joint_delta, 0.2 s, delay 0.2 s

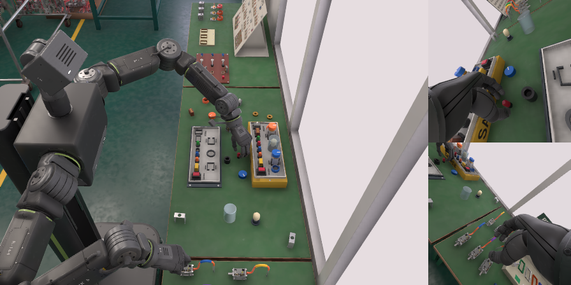R joints 120 103 -105 131 85 -69 16, 389 -366 191, 0 0 -100, 97 25 0, 28, tips 12 19 104, 20 59 106, 5 60 105, -8 34 55, -18 33 50. L joints 93 43 -114 85 105 -32 -17, 592 162 34, 0 0 -100, -64 77 0, 26, tips 13 -20 104, 20 -58 105, 6 -58 105, -8 -34 56, -18 -33 50. Torso joints 719. Base. Camera 494 -762 1090, 0 68 -74, 100 1 1

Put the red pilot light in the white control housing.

R503498504499504495500501t500500500i500500500m500500500r500500500l500500500 L500495488496507512494501t500501500i501500500m500500500r500500500l500500500 T497 B500500500
